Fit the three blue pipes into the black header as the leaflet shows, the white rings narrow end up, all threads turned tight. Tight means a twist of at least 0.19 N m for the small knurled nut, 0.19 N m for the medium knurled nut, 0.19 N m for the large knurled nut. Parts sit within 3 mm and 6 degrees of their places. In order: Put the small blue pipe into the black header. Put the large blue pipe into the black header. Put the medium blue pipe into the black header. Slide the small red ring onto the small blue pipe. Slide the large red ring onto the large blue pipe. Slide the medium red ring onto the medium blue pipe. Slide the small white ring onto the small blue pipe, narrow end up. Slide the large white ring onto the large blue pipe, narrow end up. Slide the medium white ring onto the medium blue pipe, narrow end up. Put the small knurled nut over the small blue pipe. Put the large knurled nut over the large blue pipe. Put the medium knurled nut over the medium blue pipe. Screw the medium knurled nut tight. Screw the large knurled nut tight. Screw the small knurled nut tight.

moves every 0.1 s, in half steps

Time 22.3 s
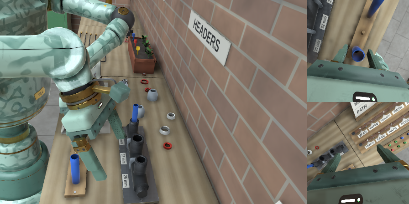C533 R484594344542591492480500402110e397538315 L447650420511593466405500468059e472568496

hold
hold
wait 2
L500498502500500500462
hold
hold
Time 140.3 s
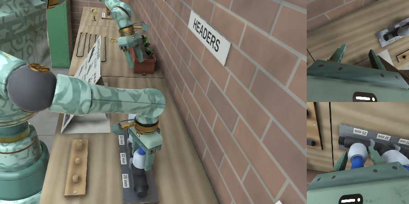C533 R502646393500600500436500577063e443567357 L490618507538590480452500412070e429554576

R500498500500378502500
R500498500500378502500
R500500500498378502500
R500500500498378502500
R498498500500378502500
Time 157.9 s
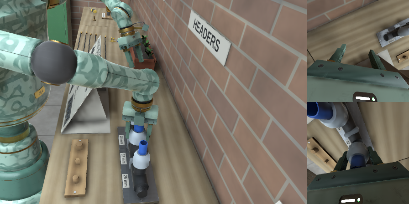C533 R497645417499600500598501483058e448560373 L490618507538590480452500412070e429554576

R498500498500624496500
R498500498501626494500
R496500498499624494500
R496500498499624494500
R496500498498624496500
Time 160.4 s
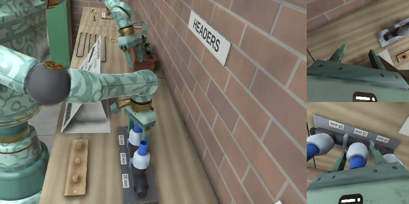C533 R497645417500600500438500578070e446571369 L490618507538590480452500412070e429554576

R500498500500452500500
R500498500498406500500
R500500500498382502500
R500498500498378502500
R500498500500378502500
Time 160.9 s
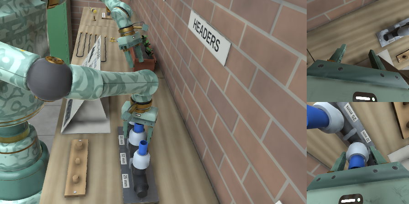C533 R497645417500600500401500512070e447568370 L490618507538590480452500412070e429554576

R500498500500378502500
R500500500500378502500
R500498500498378502500
R500498500498378502500
R498500500500378502500
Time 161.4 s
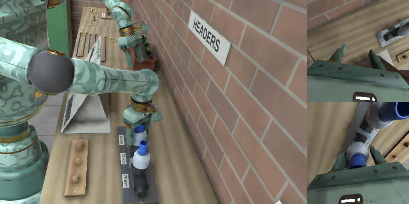C533 R497645417500600500445500417070e448565371 L490618507538590480452500412070e429554576

R498500498500378502500
R500498498500378502500
R500498500498378502500
R500498502500378502500
R500498500500378502500
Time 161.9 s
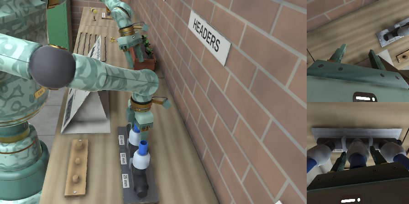C533 R497645417500600500549500413070e448562372 L490618507538590480452500412070e429554576

R500498500500378502500
R498500500498378502500
R498500500498378502500
R500498500500378502500
R500498500500378502500
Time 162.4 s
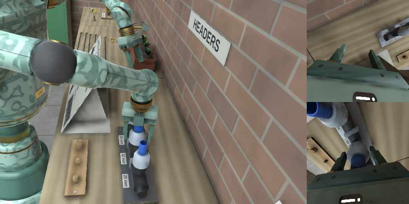C533 R497645417500600500600500505070e448560373 L490618507538590480452500412070e429554576

R500498498500378502500
R498500500500386502493
R498500500500428502500
R500500500500472500500
R500498500
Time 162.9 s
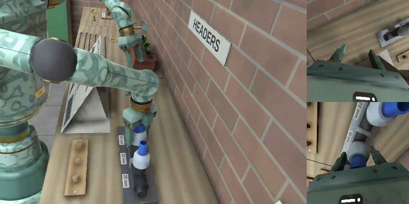C533 R497645417500600500569500573070e449559373 L490618507538590480452500412070e429554576

hold
hold
R498500500500500500493
hold
R498500498498500500493
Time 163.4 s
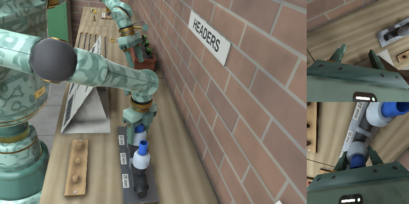C533 R497645417500600501569499573058e449559373 L490618507538590480452500412070e429554576

hold
R498500498500508500500
R498500500500550500500
R498500500500594500500
R498500500502618498500
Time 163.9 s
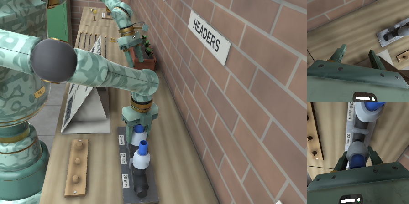C533 R497645417500600500589500546058e449559373 L490618507538590480452500412070e429554576

R498500500502622498500
R498500500502622496500
R498500500500622496500
R498500500500622496500
R500500500501622494500
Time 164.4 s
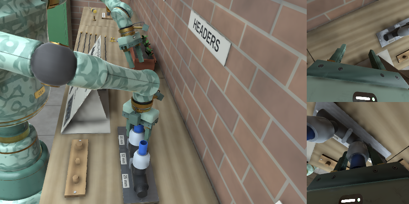C533 R497645417498600500581501441058e448561373 L490618507538590480452500412070e429554576

R500500500501622494500
R500500498499622494500
R498500498498622496500
R498500498498622496500
R498500498498624498500
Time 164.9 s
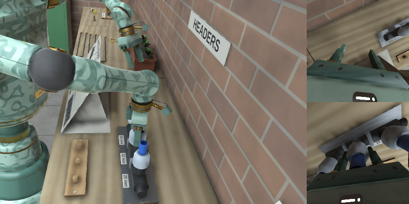C533 R497645417499600501484501401058e448564371 L490618507538590480452500412070e429554576

R498500498498622498500
R498500498498622498500
R498502498498622498500
R498502498498624498500
R498502498500624496500
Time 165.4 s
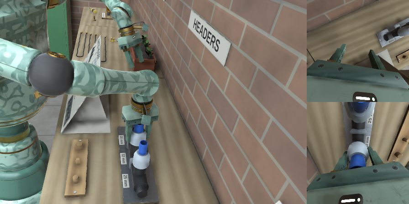C533 R497645417499600500405499469058e447567371 L490618507538590480452500412070e429554576

R498502498500622496500
R498502498498622496500
R498502498498622496500
R498502498498616496500
R496502498498574496500
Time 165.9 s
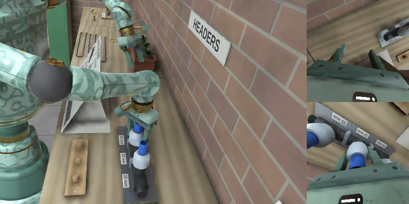C533 R497645417498600501429498570058e446570370 L490618507538590480452500412070e429554576

R496502498498528496500
hold
hold
R496502498496500498512
hold
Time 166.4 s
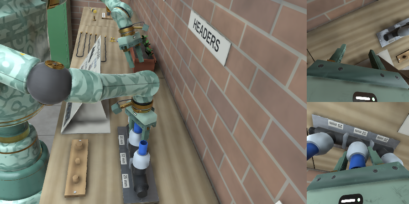C533 R497645417499600501438498578058e446571369 L490618507538590480452500412070e429554576

R498500500
hold
R502498500500492498500
R502498500500450500500
R500498500500406502500
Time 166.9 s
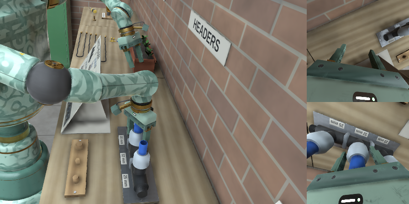C533 R497646417500600500434500575070e446570369 L490618507538590480452500412070e429554576

R500498500500382502500
R500500500498378502500
R500498500498378502500
R500498500500378502500
R498498500500378502500
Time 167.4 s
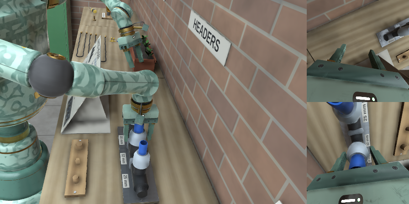C533 R497646417500600500405500469070e447567371 L490618507538590480452500412070e429554576

R500498500500378502500
R500498500500378502500
R500500500500378502500
R500500500500378500500
R500498498498378500500
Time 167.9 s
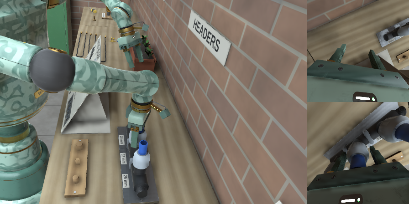C533 R497646417500600500485500401070e448564371 L490618507538590480452500412070e429554576

R498498500498378502500
R498498500498378502500
R500498500500378502500
R500498498500378502500
R498500500498378502500
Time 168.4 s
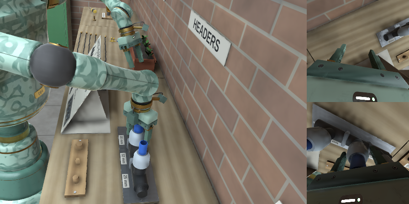C533 R497646417500600500581500442070e448561372 L490618507538590480452500412070e429554576

R500500500498378502500
R500500500500378502500
R500498500500378502500
R498498500498378502500
R498498500498386502493
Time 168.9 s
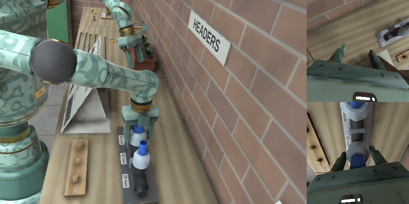C533 R497646417501600500588499547070e449560373 L490618507538590480452500412070e429554576

R500500500498426502500
R500500500500472502493
hold
R498498500500500500493
hold
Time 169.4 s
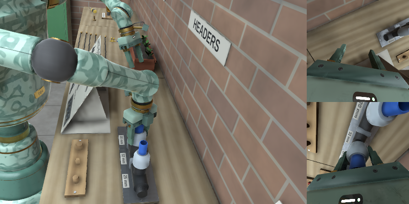C533 R497646417500600500569500573057e449559374 L490618507538590480452500412070e429554576

R498498500500508500493
R498500500500550498504
R498500500500594498500
R498500500502618498500
R500500500502622496500
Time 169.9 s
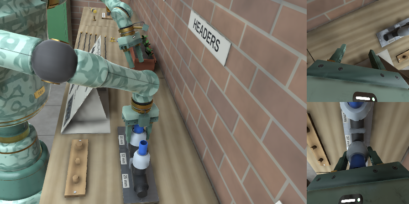C533 R497646417499600500597501525057e449560373 L490618507538590480452500412070e429554576

R500500500500622496500
R500500500501622494500
R500500500501622494500
R502500500499622494500
R502500500498622496500
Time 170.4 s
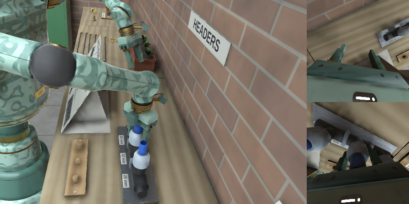C533 R497646417499600501566502425057e448562372 L490618507538590480452500412070e429554576

R502500500498622496500
R502500498498622496500
R502500498496622496500
R502500498498624496500
R500500498498624498500e496516496
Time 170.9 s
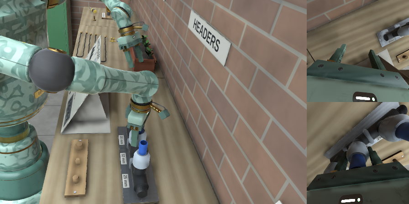C533 R497646417500600501463501407057e448564371 L490618507538590480452500412070e429554576

R500500498498622498500
R500500498500622498500
R500500498500622498500
R500500498500622496500
R500500498500622496500
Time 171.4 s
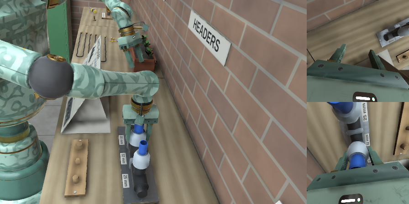C533 R497646417499600500400499491057e447568371 L490618508538590480452500412070e429554576

R498500498500624496500
R498500498498624496500
R498500498498614496500
R498500498498572496500
R498500498498528496500
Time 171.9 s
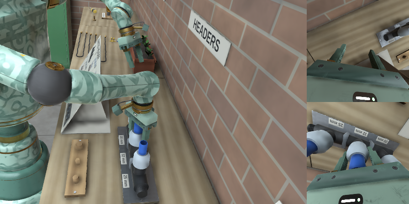C533 R497646417499600501436498577057e446572370 L490618507538590480452500412070e429554576

hold
hold
R496500498496500498513
hold
hold
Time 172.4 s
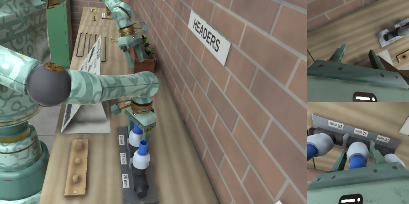C533 R497646417500600500438500579070e446572369 L490618507538590480452500412070e429554576

hold
R500500502500490500500
R500500502500450500500
R502498500500406502500
R500498500498384502500
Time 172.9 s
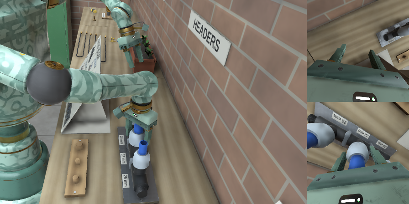C533 R497646417500600500415500553070e446571370 L490618507538590480452500412070e429554576

R500498500498380502500
R500498500500378502500
R500498498500378502500
R500498500500378502500
R498500500498378502500
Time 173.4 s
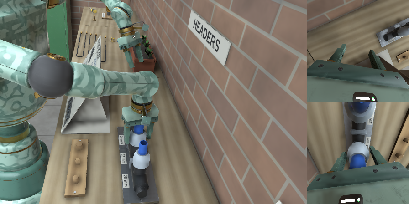C533 R497646417500600500414500449070e447567371 L490618507538590480452500412070e429554576

R500498500498378502500
R500498500500378502500
R498500500500378502500
R498500500500378502500
R500498500498378502500
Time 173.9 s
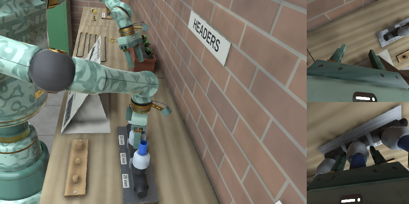C533 R497646417500600500507500400070e448564372 L490618507538590480452500412070e429554576

R500498500500378502500
R500498500500378502500
R500498500500378502500
R500498500498376502500
R498500500498378502500
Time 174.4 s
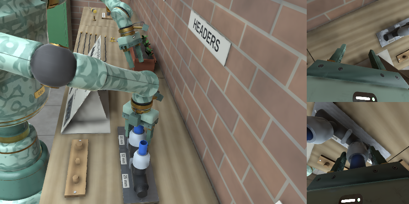C533 R497646417500600500592500461070e448562373 L490618507538590480452500412070e429554576

R498500500500378502500
R498500500500378502500
R500498498500378502500
R500498500498386502493
R500498500498426502500
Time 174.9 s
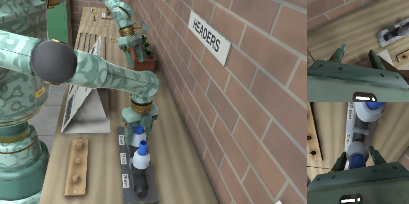C533 R497646417500600500577500563063e449560373 L490618507538590480452500412070e429554576

R500500500500472500493
hold
R500500500500500500493
hold
R500500500500508500500
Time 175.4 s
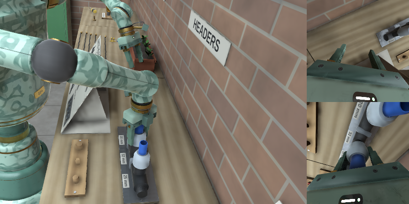C533 R497646417500600500569500573057e449560374 L490618507538590480452500412070e429554576

R500500500502550500500
R500500500502594498500
R500500500502616498500
R500500500502622496500
R500500500502622496500
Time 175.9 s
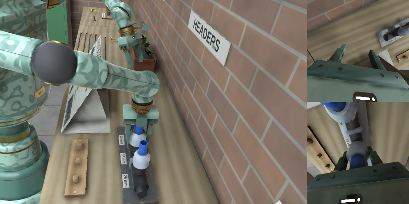C533 R497646417499600500600501504057e448561374 L490618507538590480452500412070e429554576

R502500500501622494500
R502500500501622494500
R502500500501622494500
R502500500499622492500
R502500500499622494500
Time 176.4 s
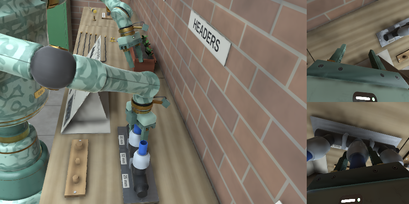C533 R497646417498600501548502412057e448563372 L490618507538590480452500412070e429554576

R502500500497622494500
R502500498496622496500
R502500498496622496500
R502502498496622496500
R502502498496622498500
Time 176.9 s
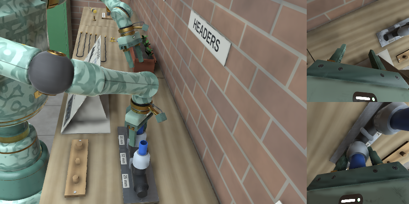C533 R497646417500600502453501412057e447566371 L490618507538590480452500412070e429554576

R502502498498624498500
R500502498498622498500
R500502498498622498500
R500502498500622498500
R500502498500624498500
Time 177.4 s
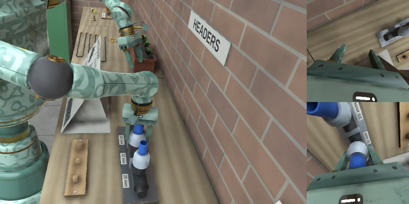C533 R497647417500600500401500513057e447569370 L490618507538590480452500412070e429554576

R500502498500622498500
R500502498500614496500
R498502498500574496500
R498502498498532498500
hold
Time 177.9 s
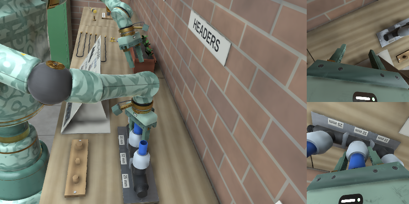C533 R498646418499600501437499577057e446571370 L490618508538590480453500412070e429554577

R496502498498504498500
hold
hold
R496502498498504498520
hold
hold
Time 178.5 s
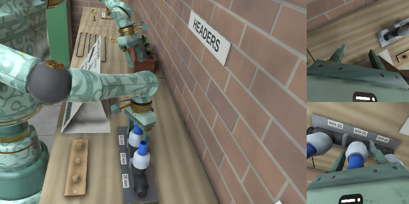C533 R497647417500600500438500578076e446571370 L490618508538590480452500412070e429554576

hold
R500498500500492500500
R498480502500452502500
R498462502500410502500
R500452500500388502500
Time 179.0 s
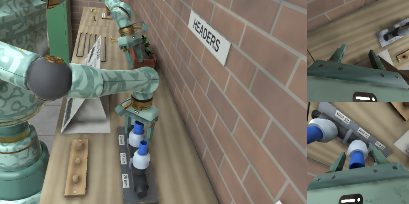C533 R497642417500600500411500546076e447568369 L490618507538590480452500412070e429554576

R500454498498384502500
R500454500498384502500
R500454500500382502500
R500452500500382502500
R500454500500384502500
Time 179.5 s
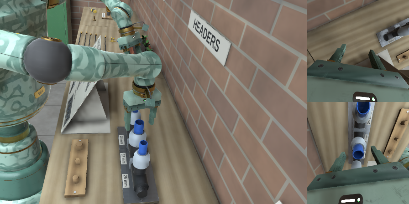C533 R497630417500600500417500445076e448557368 L490618507538590480452500412070e429554576

R498454502498384502500
R497456508498384502500
R498462518500382502500
R497472530500382502500
R495484540500382502500
